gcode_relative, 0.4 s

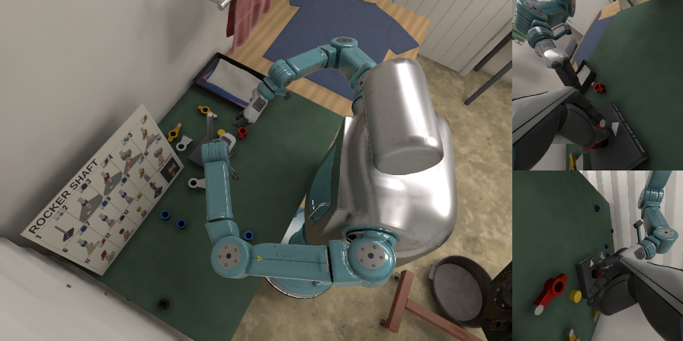R 443 -218 92, 58 -6 -81, 10 99 0, 5, tips 15 37 124, 21 57 125, 5 57 125. L 472 -90 59, 26 -6 -96, 23 97 0, 9, tips 15 -33 124, 21 -55 125, 4 -60 125. Base. Camera 357 414 1012, -2 -44 -90, -97 -20 11

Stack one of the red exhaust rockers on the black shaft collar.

T1 G91 G1 X0.0 Y0.0 Z0.0 A0.0 B0.0 C0.0 S4.8
T2 G91 G1 X0.0 Y0.0 Z0.0 A0.0 B0.0 C0.0 S12.1
T2 M100 (thumb) -2.8 25.3 9.8
T2 M100 (index) 0.7 -18.4 7.6
T2 M100 (middle) 0.0 -9.1 3.3
